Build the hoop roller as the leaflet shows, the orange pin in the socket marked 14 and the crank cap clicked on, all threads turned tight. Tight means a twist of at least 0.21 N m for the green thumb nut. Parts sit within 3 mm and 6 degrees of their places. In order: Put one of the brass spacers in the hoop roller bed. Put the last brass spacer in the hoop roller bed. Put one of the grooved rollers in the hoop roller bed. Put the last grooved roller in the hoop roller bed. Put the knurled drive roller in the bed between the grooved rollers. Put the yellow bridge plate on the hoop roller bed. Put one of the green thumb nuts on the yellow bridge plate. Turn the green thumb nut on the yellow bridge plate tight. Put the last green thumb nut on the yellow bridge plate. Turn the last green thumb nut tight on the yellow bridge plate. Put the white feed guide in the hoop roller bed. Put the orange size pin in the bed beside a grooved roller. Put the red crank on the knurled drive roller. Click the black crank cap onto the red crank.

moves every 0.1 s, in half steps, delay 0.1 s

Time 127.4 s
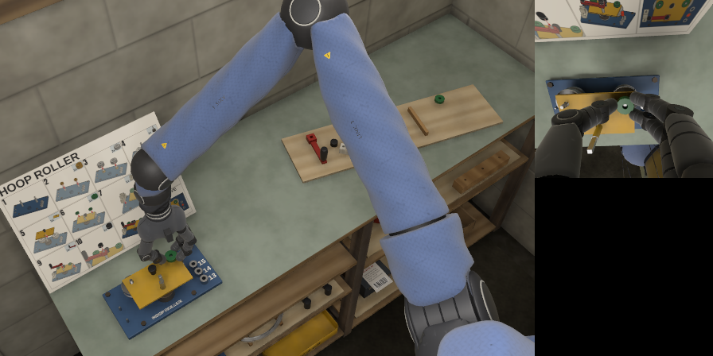C552 R437831454499600499592501539018t500478677i515519678m485520678e521676479

R503498497501604499500
R504498499501604499500
R504498499500602500500
R504498499500602500500
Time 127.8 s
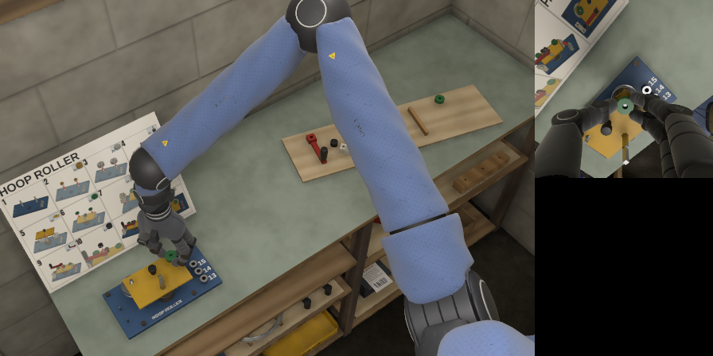C552 R438831455499600500591500458018t500478677i515519678m485520678e525684485

R503498497500604500500
R503498497500606500500
R503498497500604500500
R504498496500604500500
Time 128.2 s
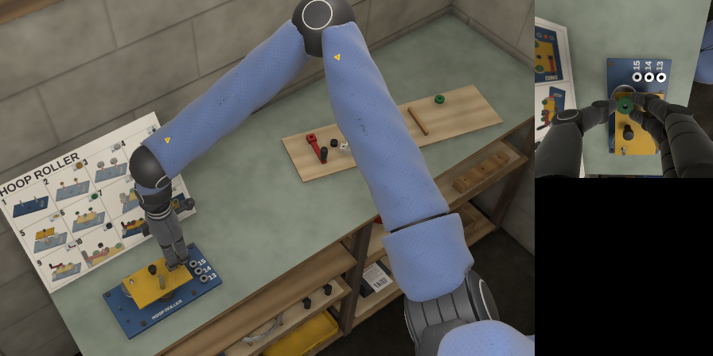C552 R438831455499600500546500411018t500478677i515519678m485520678e526689488

R504498496500600500500
R503498497500600500500
R503498497500600500500
R501498496500600500500
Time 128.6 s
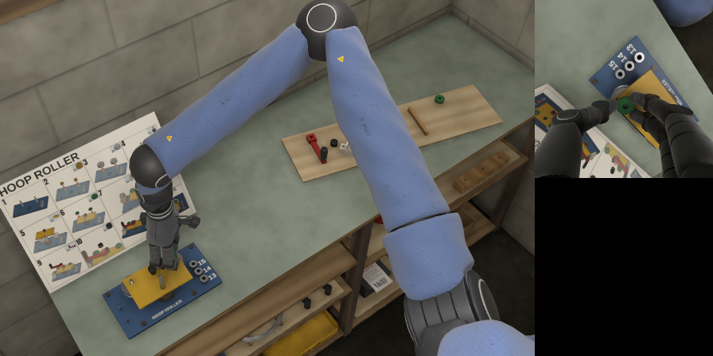C552 R438831455499600500475499403018t500478677i515519678m485520678e528694492

R501498496500598500500
R501498496500600500500e503532514
R501498496500598500500
R501498496500598500500
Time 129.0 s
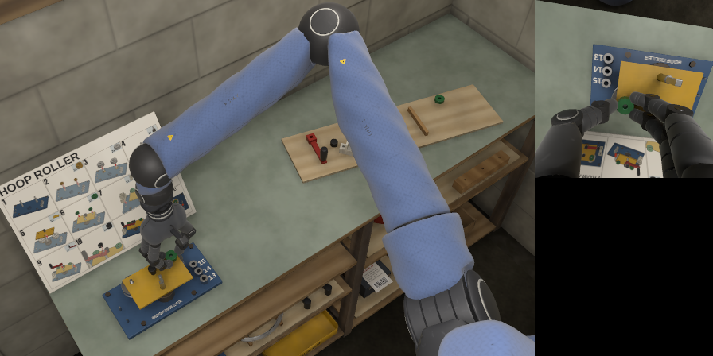C552 R439831455499600500417499444018t500478677i515519678m485520678e529699494

R501498496500600500500
R501498496500600500500
R501498496500598500500
R501498496500596500500
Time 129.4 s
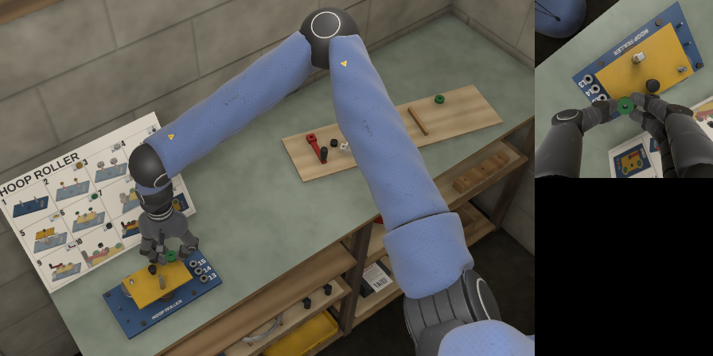C552 R439831454499600499401500512018t500479677i515519678m485520678e530703496

R501498496500590500500e501522507
R501498496500564500500
R501498496500530500500
hold
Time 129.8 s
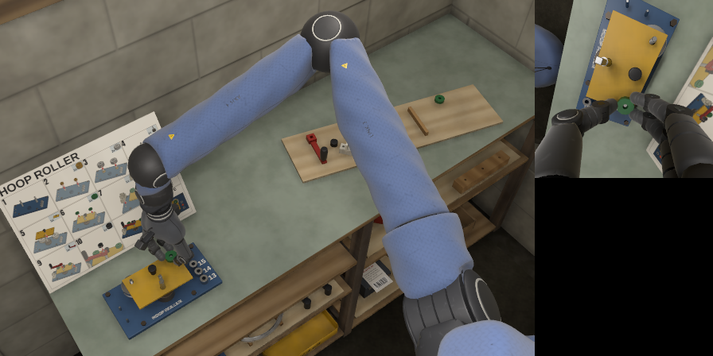C552 R438831454499600499421500561018t500479677i515519678m485520678e531706497

hold
R501498499500496500500t500508497i500495498m500494498
R501498499501490501500t500502499i500498499m500498499
R501496499501466501500t500499500i500501500m500501500
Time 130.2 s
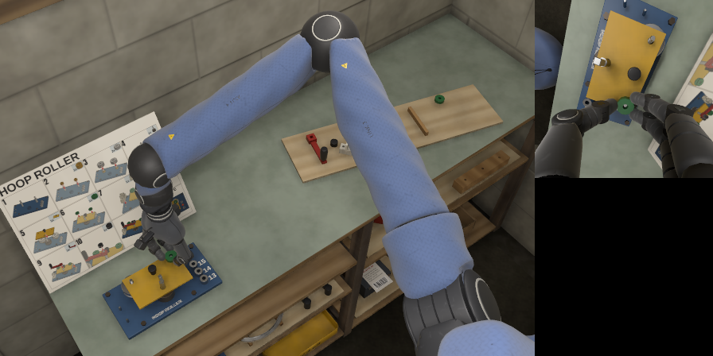C552 R438831454499600499421500561019t500478677i515519678m485520678e531706497

R501494499500442500500t500498500i500502500m500502500
R501494499500420500500t500497500i500503500m500503500
R500492500500408500500t500497500i500504500m500504500e496490496
R501492501500402500500t500497500i500503500e492478489
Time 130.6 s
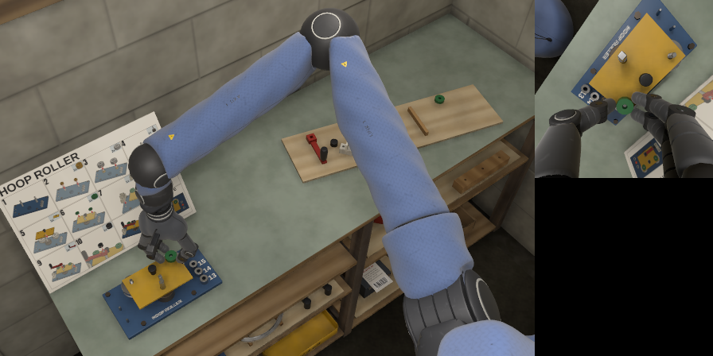C552 R438831454499600500402499521025t500475677i515522678m485523678e530704496

R501494501500400500500i500502500e492470486
R503496500500400500500i500501500
R503496500500404500500i500501500
R500496500500404500500i500501500
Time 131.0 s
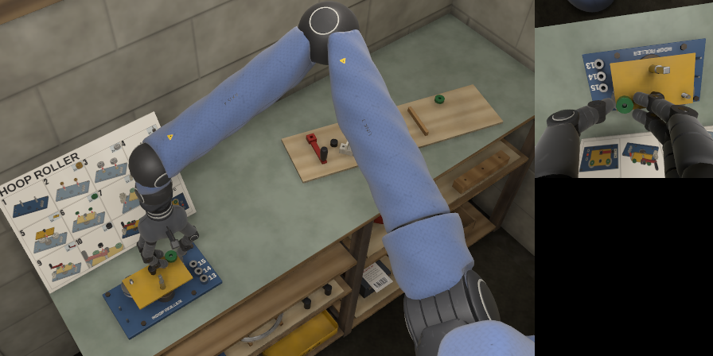C552 R438830454499600499413499451030t500473677i515525678m485526678e529698494

R500496500501402501500
R500496500501398501500
R501496499500396500500e492482489
R500496497500398500500
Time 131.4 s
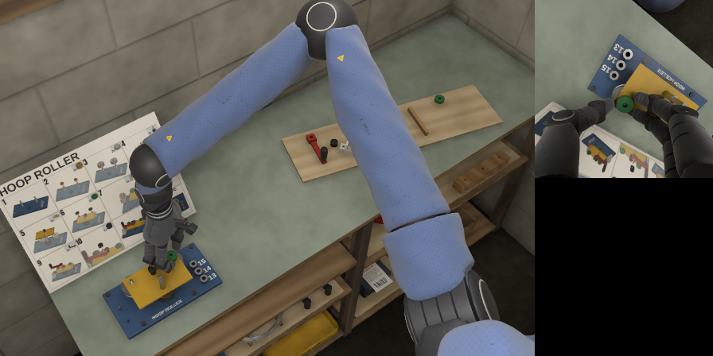C552 R438830455499600500467500405030t500473677i515525678m485525678e528693491

R500496497500398500500
R500496497500398500500
R501496499500398500500
R501496499501398501500
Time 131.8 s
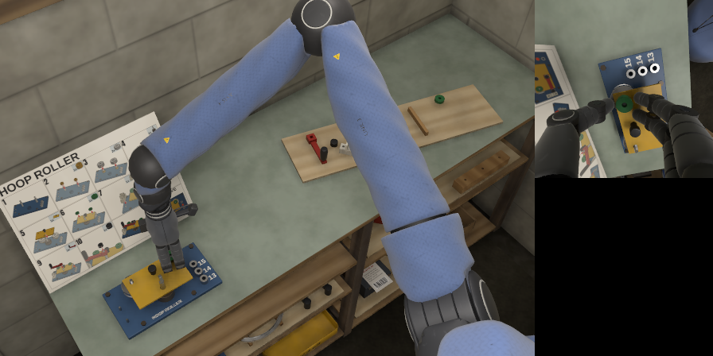C552 R438830454500600500540500408030t500473677i515525678m485525678e526687488

R500496497501396501500
R500496497500398500500
R500496497500398500500
R501496496500398500500
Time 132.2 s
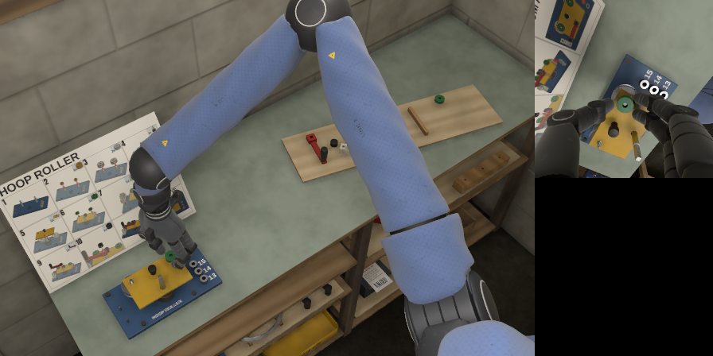C552 R437830454500600500592500460030t500473677i515525678m485525678e523681483

R503496497500398500500
R503496497500398500500
R503496497500398500500
R503496497500398500500
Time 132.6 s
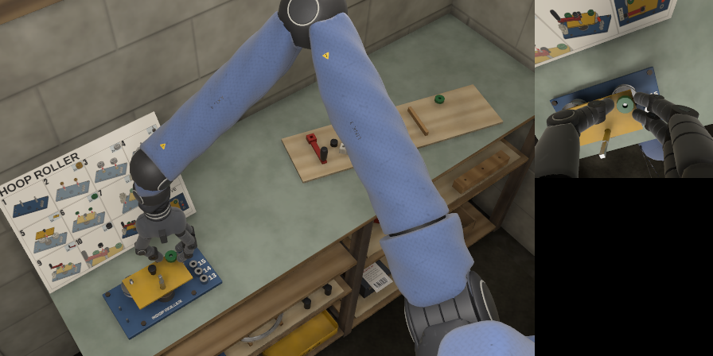C552 R437830454500600500595500532030t500473677i515525678m485525678e520674477

R503496497500398500500
R504496496500396500500
R503496497500396500500
R504498499500396500500
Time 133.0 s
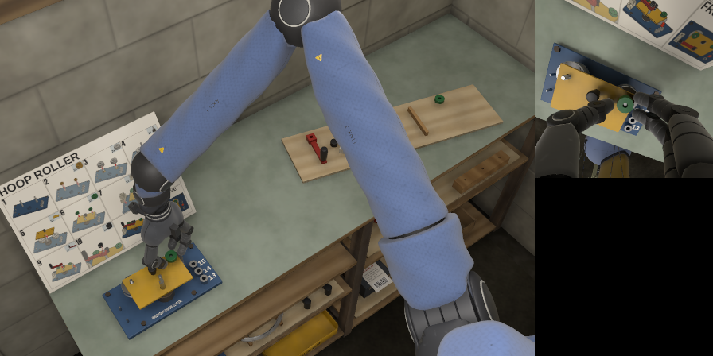C552 R438830454500600500547500588030t500473677i515525678m485525678e517667471

R504500499499400501500e489494489
R504502499499408501500e507524524
R503500500500422500500e508528528
R503498500500454500500
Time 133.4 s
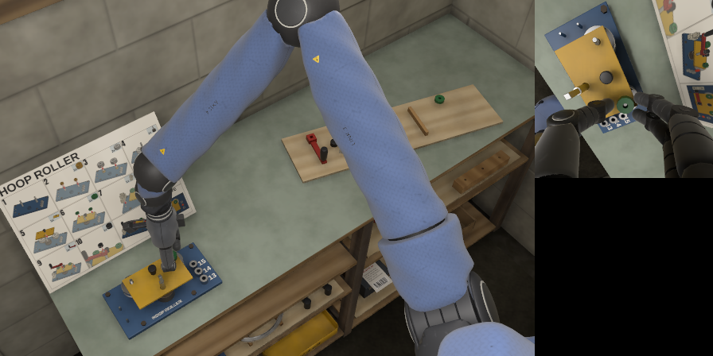C552 R438831454499600500480500598030t500473677i515525678m485525678e516665468

hold
hold
hold
Rt500506499i500496500m500496500
